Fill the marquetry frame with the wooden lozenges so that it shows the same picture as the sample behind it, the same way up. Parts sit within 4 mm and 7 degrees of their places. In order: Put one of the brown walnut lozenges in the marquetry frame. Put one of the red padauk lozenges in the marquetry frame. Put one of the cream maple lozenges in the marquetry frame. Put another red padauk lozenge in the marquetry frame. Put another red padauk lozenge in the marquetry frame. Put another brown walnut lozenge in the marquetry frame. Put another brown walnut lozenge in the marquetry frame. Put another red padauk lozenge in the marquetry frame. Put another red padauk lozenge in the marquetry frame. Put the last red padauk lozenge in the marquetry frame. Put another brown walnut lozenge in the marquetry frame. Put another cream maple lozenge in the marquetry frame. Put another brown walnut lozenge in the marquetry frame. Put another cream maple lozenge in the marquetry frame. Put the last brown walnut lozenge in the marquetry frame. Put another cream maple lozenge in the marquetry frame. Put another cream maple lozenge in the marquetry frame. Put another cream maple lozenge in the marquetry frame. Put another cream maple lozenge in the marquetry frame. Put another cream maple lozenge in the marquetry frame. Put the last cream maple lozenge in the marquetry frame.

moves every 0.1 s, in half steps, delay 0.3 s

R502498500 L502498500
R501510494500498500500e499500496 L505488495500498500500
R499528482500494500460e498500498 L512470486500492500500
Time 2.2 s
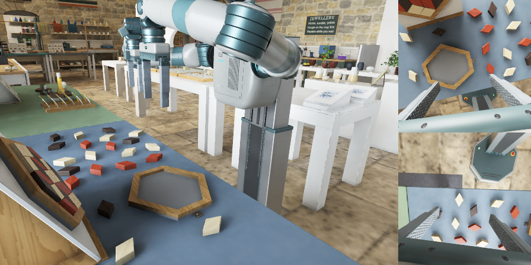C519 R429555554500600500551500414128e415524629 L468547452500600500449500586128e525495392

R495556468500488500460e497498494 L526458461500486500500e540476485
R492584453500484500460e496498489 L545454429500482500500e580462472
R488606443500482502465e493494483 L560464402500480500500e607470461
R488618441498480502500e492508475 L570476389500478502500e618490457
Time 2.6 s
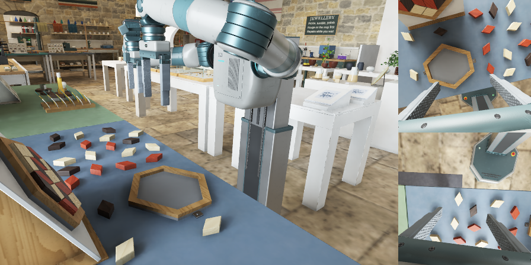C519 R429557553500600500552500415113e415524629 L468545451500600500448500585128e526495392

R488624443498480502500e493532469 L571488382500476500500e619510459
R489628447498480500500e494554465 L571494382500476500500
R490628455498480500500 L571498382500476500500
R492622463498480500500 L571498382500478500500
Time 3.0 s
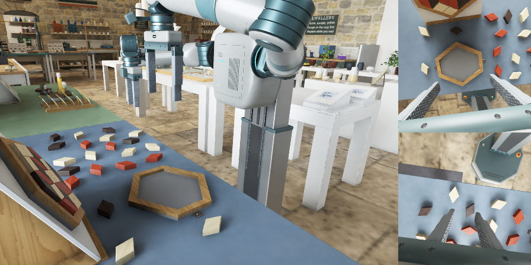C519 R427575544500600501561500421053e414524626 L478539436500600500437500578128e541490386

R495606470498480502500 L572498386498476498500
R496586478498484502500 L567498391498476498500
R500558488498488502500 L559498407498478498500
R499532494 L546498425500482500500
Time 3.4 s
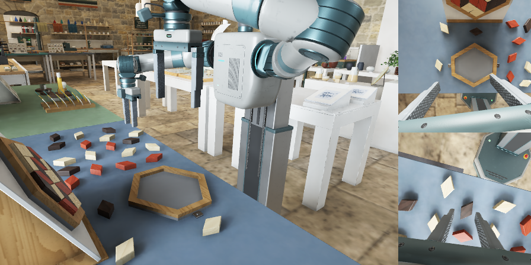C519 R425596537501600501570500428053e413533621 L489539416499600501428499569128e561494381

L532498450500488500500
L518498475
hold
hold
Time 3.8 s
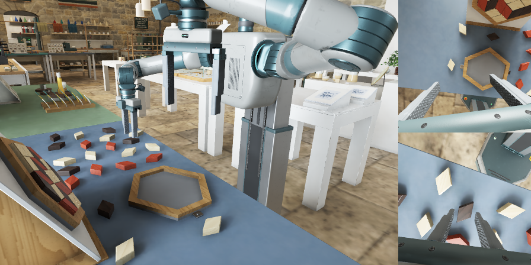C519 R424605534500600500574500433053e414539618 L497538402500600501420499560128e575498379

hold
hold
R502498502 L502498502
R503496504 L503496504
hold
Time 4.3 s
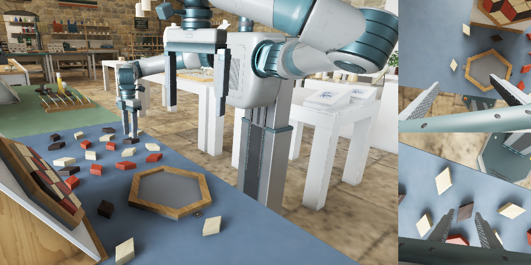C519 R424606534500600500575500433053e414539618 L499538398500600501419499558128e578499379

hold
R502498502
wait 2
R502520500500502500500
R500538498500506500500
R500540498
R500526498
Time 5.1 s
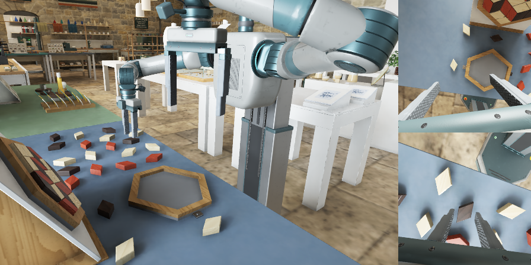C519 R424605534500600500574500433053e414539619 L500538399500600501419499558128e578498379

hold
hold
hold
R502498502500500500482
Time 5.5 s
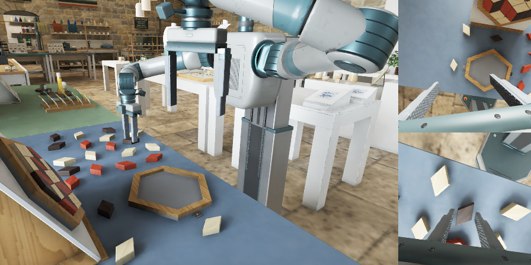C519 R424611534500600500573500431053e414542618 L499538399500600501419499558128e578498379

hold
R500498502
R500498502
R500494502
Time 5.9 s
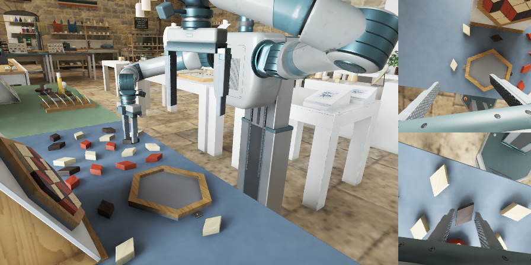C519 R424611533500600500573500431038e414543618 L500538399500600501419499558128e578498379

R502476502
R505454495
R520434472500502500500
R537426443500504500500
R554436416500506500500
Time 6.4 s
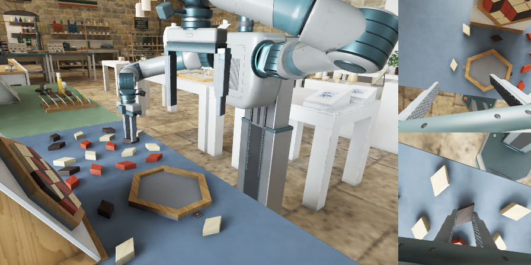C519 R424610534500600500573500431038e414542618 L499538399500600501419499558128e578498379

R566456397500506500500
R572476388500506500500e483502357
R575490384500506500500 Le496496501
R575494384500506500500
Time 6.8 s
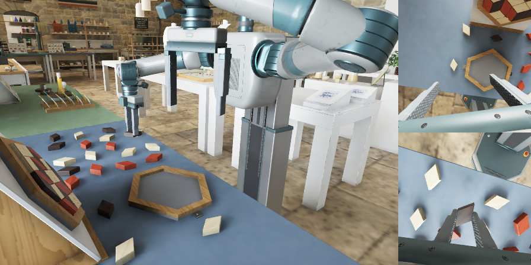C519 R430599524500600500571500430038e411539609 L500538399500600500419500558128e578498379

R575496384498508500500
R575498384
R575498384498506500500
R575498384498506498500e527480361
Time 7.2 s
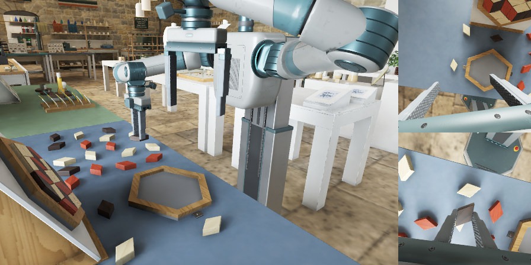C519 R442597505500600501569501427038e409539585 L499538398500600501419500558128e578498379

R573498384498508500500e532476367
R573500384498508500500e540478369
R574504386
R570508390498506500500
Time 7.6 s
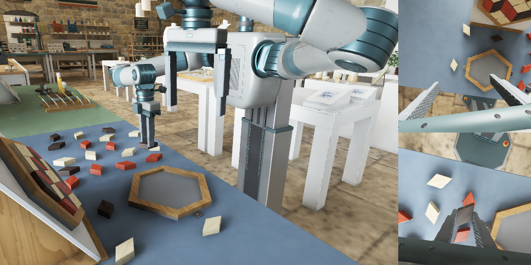C519 R454597485500600500566500425038e413540561 L500538398500600501419499558128e578498379

R564516400498506500500
R551522420498506500500
R538526441
R523520466
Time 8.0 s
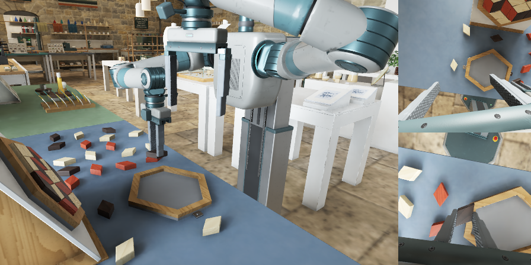C519 R466598466500600501563501422038e420537540 L500538398500600501419499558128e578498379

R512510486498502498500
hold
hold
hold
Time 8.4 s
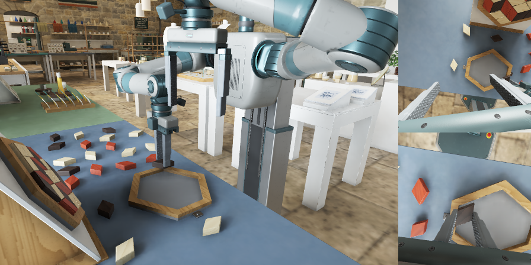C519 R472602456500600501561501421038e427539528 L500538398500600501419499558128e578498379

hold
R499502504500498502500
R497510507
R497520507
R499528506500498500500
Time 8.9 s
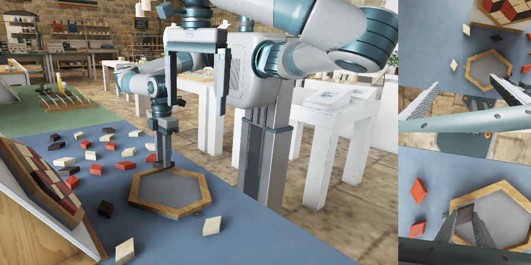C519 R472602456500600500560500420038e428540528 L500538398500600501419499558128e578498379

R501530504
R500526502
R500516502
R500508502498500500515
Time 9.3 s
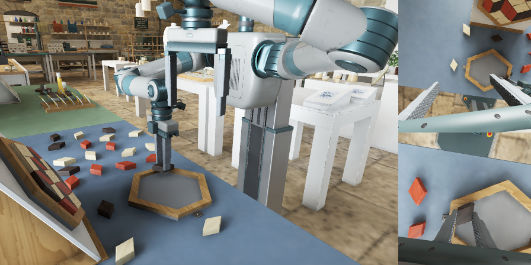C519 R472605456500600500561501421038e428541529 L500538398500600501419499558128e578498379

hold
hold
hold
hold
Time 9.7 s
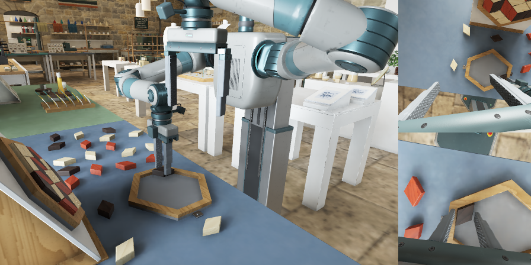C519 R472609456500600500562500421053e428543529 L500538398500600501419499558128e578498379

hold
R501476506
R496454513500502500500
R485438543500514500500
R471440578500528500500
R460456608500538500500
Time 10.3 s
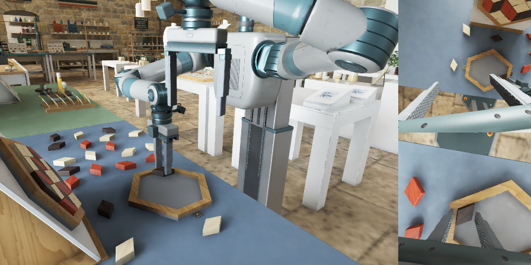C519 R472607457500600500562500421053e428543529 L500538398500600501419499558128e578498379

R450476624500542500500e446506609
R452500624502544498500
R457518615502542498500
R467532589502538500500
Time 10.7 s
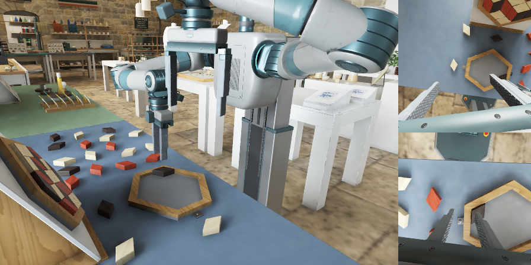C519 R467599468499600499549500413053e422539537 L500538398500600501419499558128e578498379

R479538565502532500500
R488530537
hold
hold
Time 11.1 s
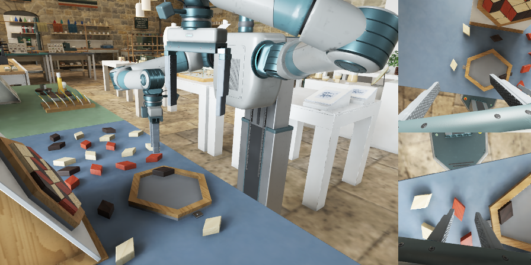C519 R460602486500600499528499404053e415542556 L500538399500600501419499558128e578498379

hold
hold
hold
hold
R501498504
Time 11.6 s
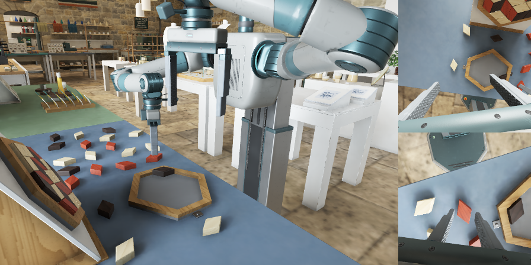C519 R459605489500600500522500402053e414545560 L500538398500600501419499558128e578498379

hold
hold
R499520504500504500500
R497538505500506500500
R497540505500506500500
R498524502
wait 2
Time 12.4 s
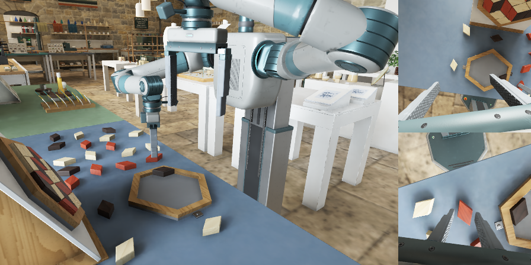C519 R459607489500600500520500402053e414547561 L500538398500600501419499558128e578498379

R502500502
R500500502498500500482
hold
hold
hold
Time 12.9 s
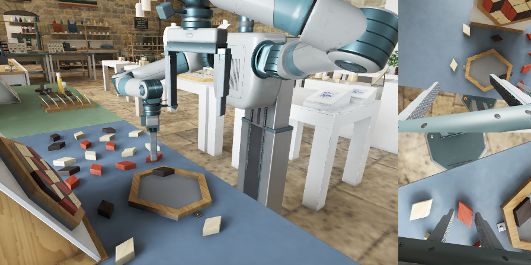C519 R458611489500600500519500402053e415548562 L500538398500600501419499558128e578498379

R502486502
R502468502
R512444486500496500500
R526428463500486500500
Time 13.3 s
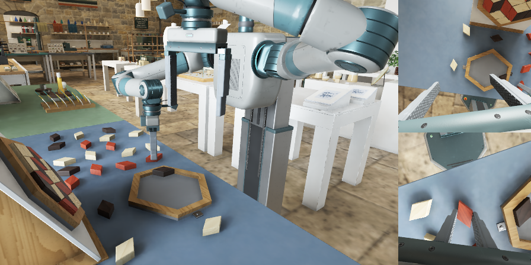C519 R458611489500600500519500402038e415549562 L500538399500600501419499558128e578498379

R546430435500478500500
R560444415500474500500
R570466401500472500500
R573482394500472500500
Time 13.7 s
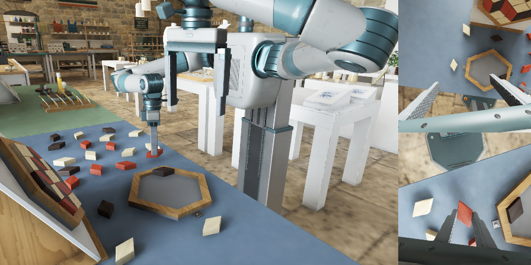C519 R460604487500600499521500402038e415545558 L500538399500600501419499558128e578498379

R575494392500470500500
R575498392498470500500
R573504396498470500500
R568512401498472500500
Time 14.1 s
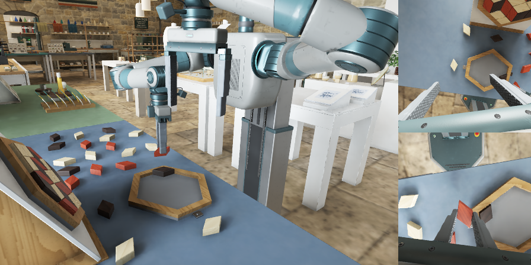C519 R470597471500600500536500407038e421539540 L500538398500600501419499558128e578498379

R558520415498474500500e568508421
R545526433498478500500
R531524458498482500500
R517516479
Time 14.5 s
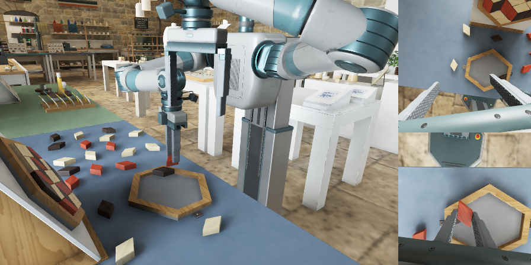C519 R481597456500600501549501413038e432538522 L500538398500600501419499558128e578498379

hold
hold
hold
hold
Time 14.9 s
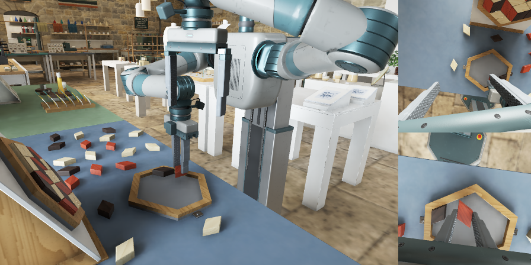C519 R488601444500600501560501420038e440539514 L500538398500600501419499558128e577498379

R499502504
R499508504
R499520504
R498528502
R500532502
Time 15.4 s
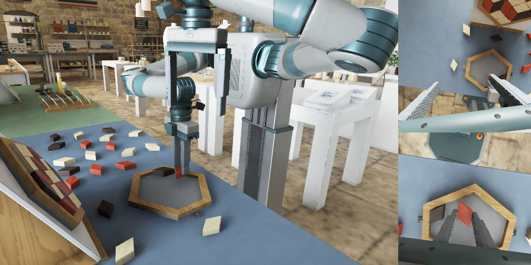C519 R488602444500600500561500420038e440539514 L500538398500600501419499558128e577498379

R500530502
R501520504
R501510504498500500515
hold
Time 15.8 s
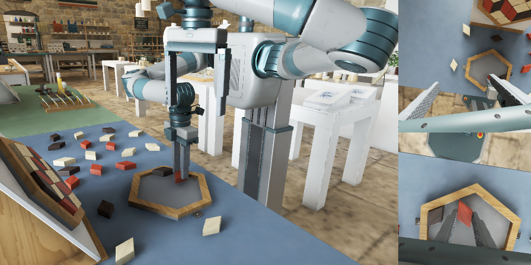C519 R488607444500600500561500420038e440542514 L500538398500600501419499558128e577498379

hold
R500498502500500500500
hold
hold
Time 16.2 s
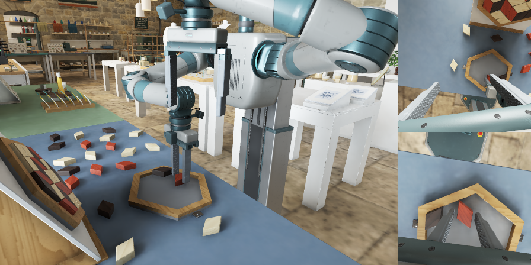C519 R488609444500600500561500420053e440543515 L500538398500600501419499558128e577498379

R502482502
R502466502
R500444502
R501434504
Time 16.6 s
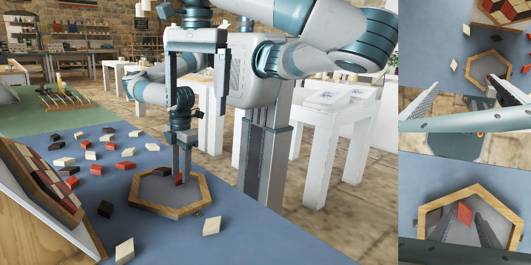C519 R488609444500600500561500420053e440543515 L500538398500600501419499558128e577498379

R501436504
R501446504
R501464504
hold
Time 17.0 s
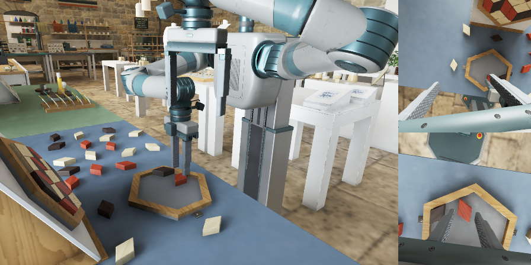C519 R488601444500600500561500420053e439539514 L500538398500600501419499558128e577498379

hold
hold
hold
B502503504
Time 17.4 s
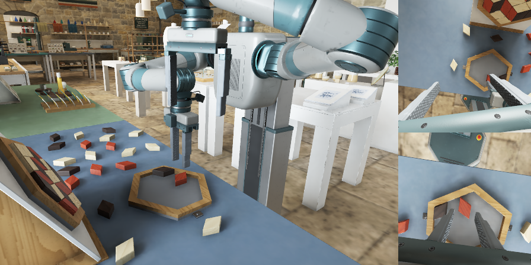C519 R488595444500600500561500420053e439535513 L500538398500600501419499558128e577498379

B506513516
B511527532
B516540547
R508502490 B519549557
B521553562
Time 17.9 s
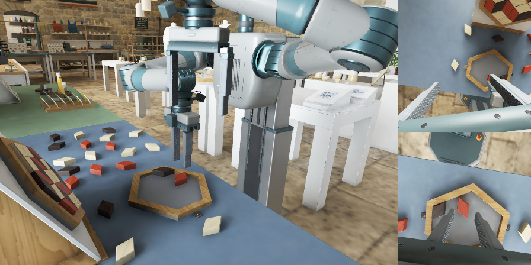C519 R489595443500600500561500421053e440535509 L501538398500600500418500558128e581498377

B521552562
B518546556
B514536544
L496492513498500498500 B509523528
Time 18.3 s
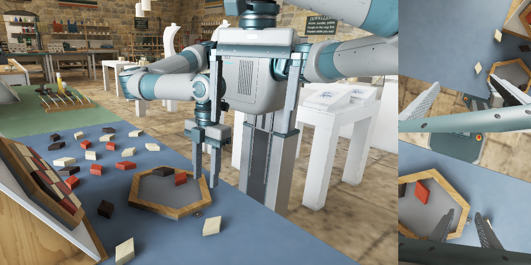C519 R511595410500600500574500432053e451535470 L531539367500600501410499543128e611498362

B504510512
hold
L493496509
hold
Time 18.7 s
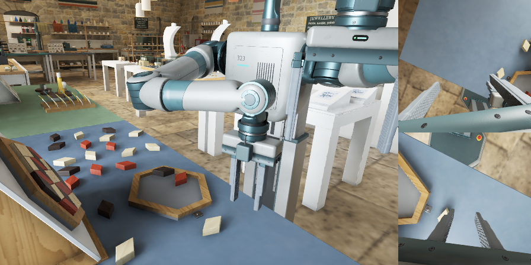C519 R533595388499600500582501443053e464535440 L558539348499600501405499531128e637498354

hold
hold
hold
hold
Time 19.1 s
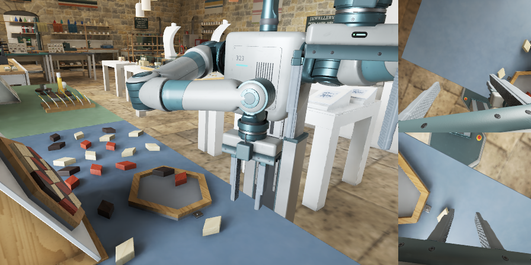C519 R532595389500600500582500443053e465535439 L557538349500600500405500530128e638498354

hold
hold
hold
hold
